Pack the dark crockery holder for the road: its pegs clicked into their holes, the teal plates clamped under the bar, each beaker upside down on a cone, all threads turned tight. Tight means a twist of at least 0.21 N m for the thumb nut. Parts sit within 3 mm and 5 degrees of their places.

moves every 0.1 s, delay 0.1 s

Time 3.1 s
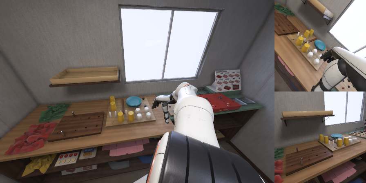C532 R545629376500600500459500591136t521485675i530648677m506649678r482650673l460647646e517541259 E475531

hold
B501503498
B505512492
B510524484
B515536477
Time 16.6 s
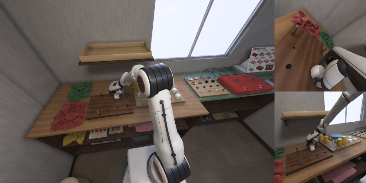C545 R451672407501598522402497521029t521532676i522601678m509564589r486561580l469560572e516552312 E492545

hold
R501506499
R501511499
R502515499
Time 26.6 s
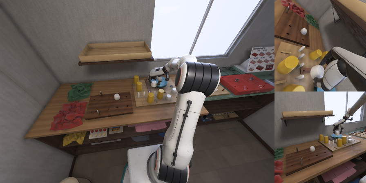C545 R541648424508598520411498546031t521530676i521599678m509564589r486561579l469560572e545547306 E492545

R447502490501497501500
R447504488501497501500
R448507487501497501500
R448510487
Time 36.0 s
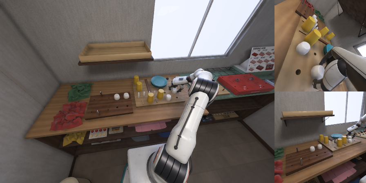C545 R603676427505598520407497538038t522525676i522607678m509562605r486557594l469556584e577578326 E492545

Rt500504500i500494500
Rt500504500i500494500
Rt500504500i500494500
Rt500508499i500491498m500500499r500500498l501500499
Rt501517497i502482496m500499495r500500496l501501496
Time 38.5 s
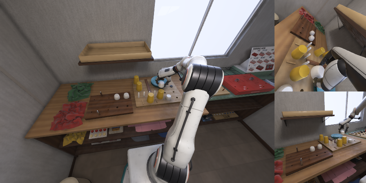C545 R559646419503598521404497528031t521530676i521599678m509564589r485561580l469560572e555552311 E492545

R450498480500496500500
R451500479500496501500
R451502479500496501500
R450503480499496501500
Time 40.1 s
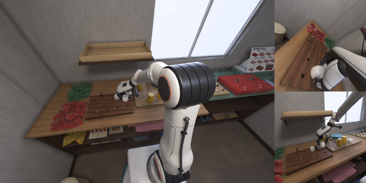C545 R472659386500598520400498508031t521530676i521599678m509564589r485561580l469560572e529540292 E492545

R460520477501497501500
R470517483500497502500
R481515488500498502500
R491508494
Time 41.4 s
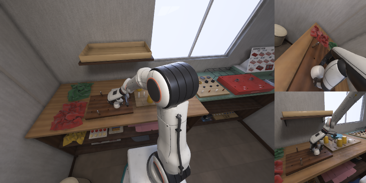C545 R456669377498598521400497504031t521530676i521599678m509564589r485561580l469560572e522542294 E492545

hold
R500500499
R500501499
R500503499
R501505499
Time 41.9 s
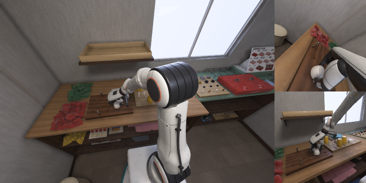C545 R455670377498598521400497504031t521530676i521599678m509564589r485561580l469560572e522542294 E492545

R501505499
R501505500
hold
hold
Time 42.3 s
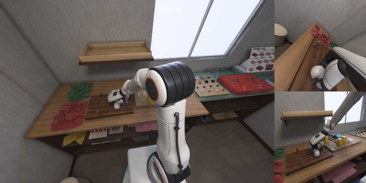C545 R455672377498598521400497504031t521530676i521599678m509564589r485561580l469560572e522542296 E492545

R501500499
hold
R501501499
R501505499
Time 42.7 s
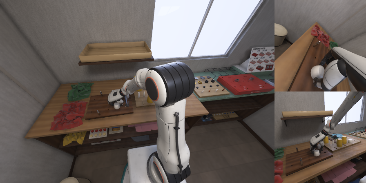C545 R455672377498598521400497504031t521530676i521599678m509564589r485561580l469560572e521542296 E492545

R501511499
R501515499
R501515499
R502515499
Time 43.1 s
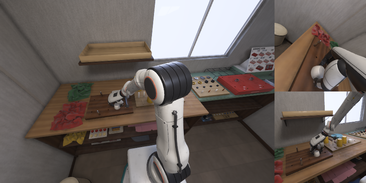C545 R455675378498598521400497504031t520529676i521599678m509564589r485561580l469560572e521543298 E492545

hold
R502505500
R501498500
R501497500
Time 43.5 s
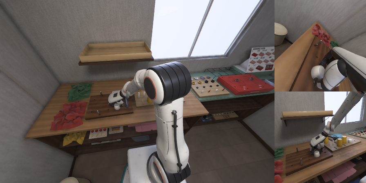C545 R455676377498598521400497504031t520530676i521599678m509564589r485561580l469560572e521543298 E492545

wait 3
R501497500t502520497i503481496
Rt501507499i501493499
R501496499t500499500i500501500
R501494499t499499500
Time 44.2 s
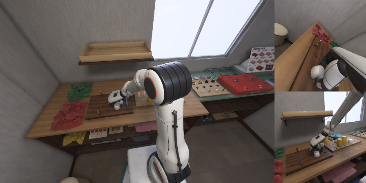C545 R455675377498598521400497503031t521529677i522600678m509564589r485561580l469560572e521543298 E492545

R502486500t499498500i499501500
R504478501t500498500i500502500
R512475506t500494500i500507500m500499502r500499502l500499502
R523475512500500501500t500490500i500513500m500499508r500500505
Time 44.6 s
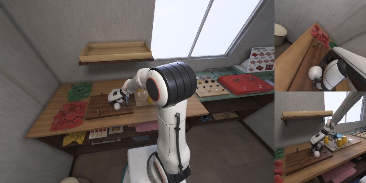C545 R456670378498598521400497503034t520527676i521601678m509564589r485561580l469560572e522542294 E492545

R536479517499502501500t501491500i500512500r500497508l501497507
R546482520498504501500m499500509r500499504l502496506
R551486517497507502500m499499508r501496506l501498507
R553487512497510502500m500499507r501497505l501499506
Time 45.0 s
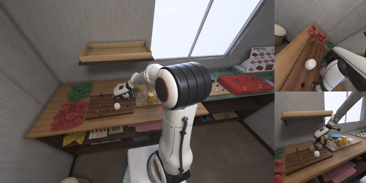C545 R470660384497598521400495506050t521518677i521615678m509563598r485559587l469556578e528540292 E492545

R555488506497513502500r500498505l500501504
R556488503497515501500m500500502l501500502
R556488501496516501500r500501502
R555489500496516501500r500501502
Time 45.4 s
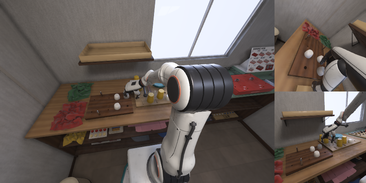C545 R492655388495598518403491524051t522517676i521615678m509562605r486556592l470556584e534538287 E492545

R555490500496517501500
R554490501496516501500
R555490504496516500500
R555491505496515500500
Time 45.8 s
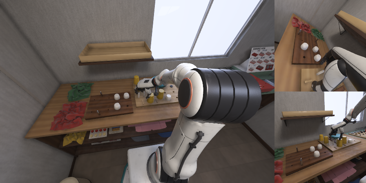C545 R516650388495599513413489547051t522517676i521615678m509562605r486557594l470556584e538537280 E492545

R555491507497515500500
R556492509497514500500
R555493511497514499500
R555496512497513499500
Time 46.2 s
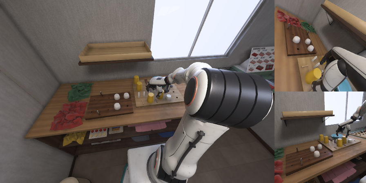C545 R539646390495599510425490566051t522517676i521615678m509562605r486557594l470556584e541537280 E492545

R553498513497513499500
R553501515497513499500
R551507517498512499500
R548515518498512499500
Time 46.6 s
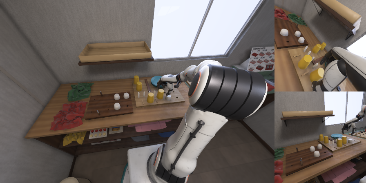C545 R562645396496600506440493579051t522517676i521615678m509562605r486557594l470556584e546539286 E492545

R538526517498510498500
R528534514499508497500
R515535508500505498500
R507531503
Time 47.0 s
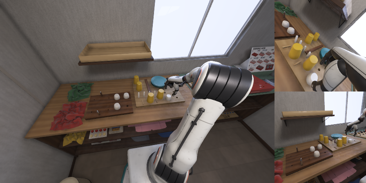C545 R579655403497600502452497588051t522517676i521615678m509562605r486557594l470556584e554544296 E492545

R502519501
hold
hold
hold
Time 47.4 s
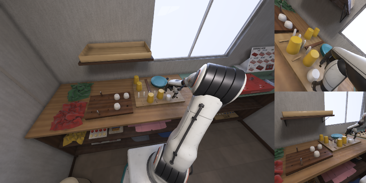C545 R581664404498600503453497588051t522517676i521615678m509562605r486557594l470556584e557546300 E492545

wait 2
R499499499
hold
R499499499
R499499499
hold
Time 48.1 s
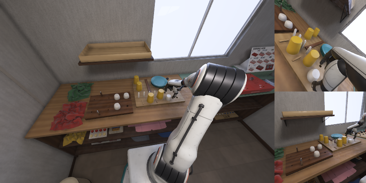C545 R581664404499600503453497588051t522517676i521615678m509562605r486557594l470556584e557546300 E492545

hold
R500511499t500506500i500495500
R500523499500501500500
R500527499i500495500
R500522499t500504500i500495500
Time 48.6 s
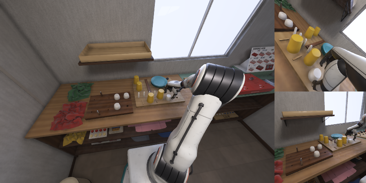C545 R581669404499600503454497589045t522521677i521612678m509562605r486557594l470556584e558547302 E492545

R500513499t500504500i500495500
Rt500504500i500495500
Rt500504500i500495500
Rt500504500i500495500
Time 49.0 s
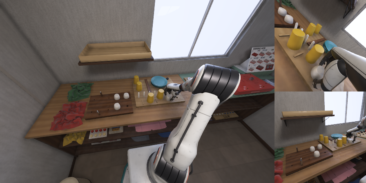C545 R581675404498600503454497589037t522526677i521606678m509562605r486557594l470556584e559549305 E492545

Rt500504500i500495500
Rt500505500i500495500
Rt500503499i500496499
Rt501513498i501487497m500500497r500500497l500500498
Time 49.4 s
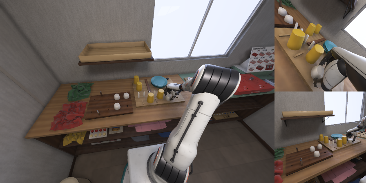C545 R581675404499600503454497589032t522529677i522602678m509562605r486557594l470556584e559549305 E492545

Rt501522496i502479495m500500495r500500496l501500496
Rt502525494i503476494r500500496
Rt502526494i503476494m500500495r500500496l501501496
Ri503476494m500500496r500500496l501501496
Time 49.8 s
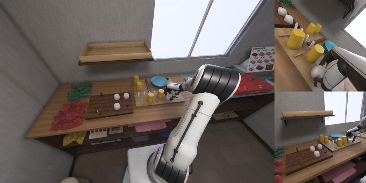C545 R581675404499600503454497589029t521530676i522600678m509562600r486557590l470556581e559549305 E492545

R499498499m500500496r500500496
R499493499m500500496r500501496l500501497
R500486499m500500496r499501496l500501497
R500483499m500500496r499501496l500501497
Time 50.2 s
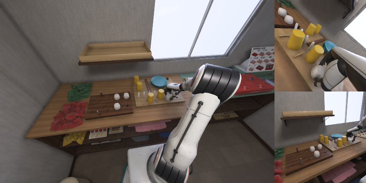C545 R581673404499600503454497589029t521531676i522600678m509562595r486557585l470557576e559549304 E492545

R499483496m500501496r499501497l500501497
R497484487
R496484476m500502498r500502498l500501498
R492486463500499500500
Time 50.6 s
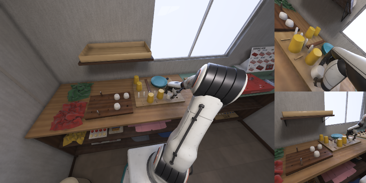C545 R580666400499600503454497589030t521531676i522600678m509563590r486558581l469558573e557546300 E492545

R487489455
R480491453499498500500r499502499
R475493456498497500500
R467496465498495500500
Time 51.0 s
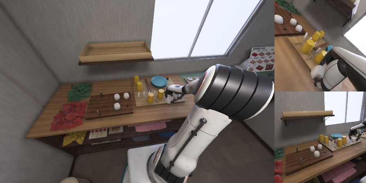C545 R574662382499600504452496588030t521531676i522600678m509564589r486560580l469559572e549539285 E492545

R458497475499494501500
R452498487499493501500
R448499496498492501500
R448500503499492501500
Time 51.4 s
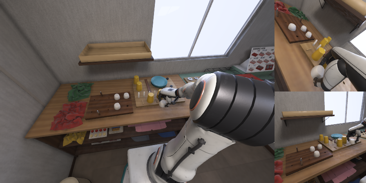C545 R555661373499600504445496583030t521531676i522600678m509564589r485561579l469559572e540536274 E492545

R447502507499492501500
R448503508500492501500
R449504508500492501500
R448505508501491501500
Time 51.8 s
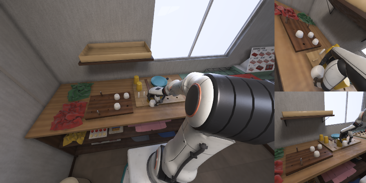C545 R533662376500600502435498576030t521531676i522600678m509564589r485561579l469559572e538536273 E492545

R449506507501491502500
R448507505501491502500
R448507504501491502500
R448507503501492502500
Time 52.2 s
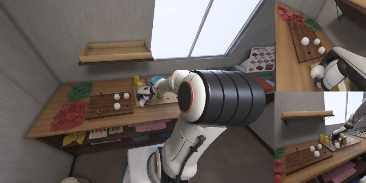C545 R511665379499600502426498567030t521531676i522600678m509564589r485561579l469559572e536536279 E492545

R449506504501492501500
R448504503501492501500
R450502504501493502500t504525494
R461502503501495502500
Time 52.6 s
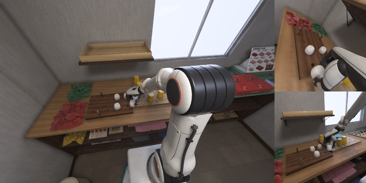C545 R489668381500600502418499558030t521531676i522600678m509564589r485561579l469559572e532538286 E492545

R474502502501496502500
R487501501
hold
R501499500500500501500
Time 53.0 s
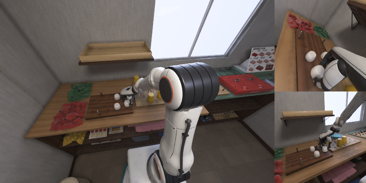C545 R479669382498600502416498554030t522531676i522600678m509564589r485561579l469559572e529539290 E492545

R501499499
hold
hold
R501501499501500501500
R502503498
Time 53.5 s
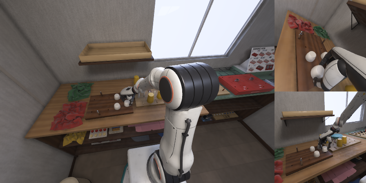C545 R479669382498600502416497554030t522531676i522600678m509564589r485561579l469559572e529539290 E492545

R502504498
R501505499
R500506499
R500505499
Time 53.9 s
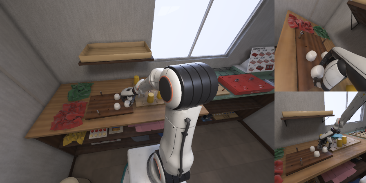C545 R479671382497600503416496554030t522531676i522600678m509564589r485561579l469559572e529540291 E492545

R501503499t502525494
hold
hold
hold
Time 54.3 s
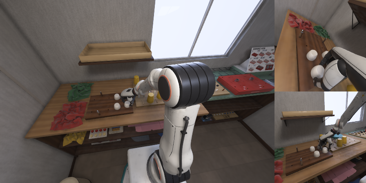C545 R479672382497600503416496554030t522531676i522600678m509564589r485561579l469559572e529540292 E492545

R500506500
R501511500
R501514499
R500515499
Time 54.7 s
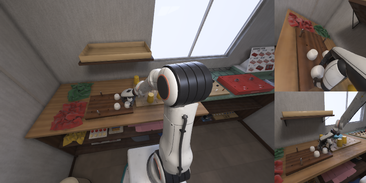C545 R479674382497600503416496554031t522530676i522600678m509564589r485561579l469559572e528541294 E492545

R500516499
R501512499
R501506499
R501499499
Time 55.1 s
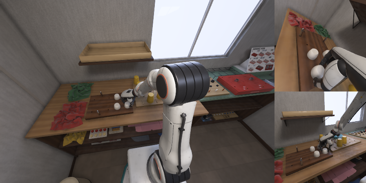C545 R479676382497600503416496554031t522530676i522600677m509564589r485561579l469559572e528541295 E492545

R501498499
hold
hold
hold
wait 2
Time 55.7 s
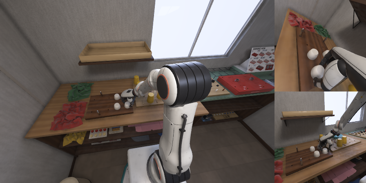C545 R479675382497600503416496554031t522530676i522600678m509564589r485561579l469559572e529541294 E492545

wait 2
R502498499t500513498i501487498
Rt500499500i500499500
R501497500i500501500
R501496500t500498500i500501500
R501490499t500498500i500501500
R502483500t500497500i500502500
